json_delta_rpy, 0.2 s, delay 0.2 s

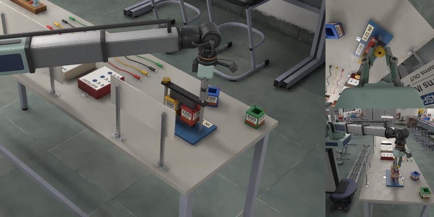R 717 -582 184, 0 0 -100, -82 -57 0, 29. Base. Camera -550 -1511 1260, 60 53 -59, 68 -73 4

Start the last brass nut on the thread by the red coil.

{"arm": {"position": {"x": 0.1, "y": -0.1, "z": -4.5}, "grip": 0.00}}
